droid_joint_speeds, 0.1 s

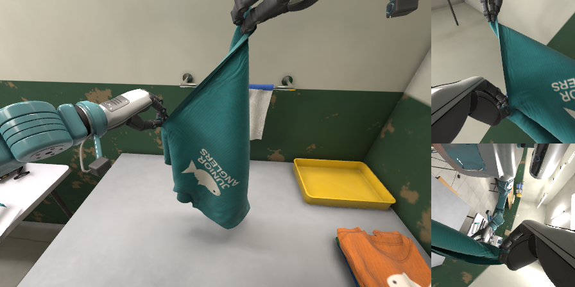R joints 140 29 -108 76 -7 60 60, 492 -8 602, 55 62 -56, -74 67 0, 0, tips 9 44 121, 17 52 124, 3 57 125. L joints 67 65 -49 130 38 -44 39, 530 182 402, 64 -22 -73, -59 47 -66, 0, tips 15 -45 121, 23 -55 125, 4 -54 123. Torso joints 331. Base. Head 6 36. Camera 147 9 623, 81 8 -58, 10 -99 0

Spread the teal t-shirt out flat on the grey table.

[0.00, 0.00, 0.00, 0.00, 0.00, 0.00, 0.00, 1.00, 0.000, 0.000, 0.000, 0.000, 0.000, 0.000, 0.000, 0.000, 0.000, 0.00, 0.00, 0.00, 0.00, 0.00, 0.00, 0.00, 1.00, 0.000, 0.000, 0.000, 0.000, 0.000, 0.000, 0.000, 0.000, 0.000, 0.000, 0.000, 0.000, 0.00, 0.00, 0.00]
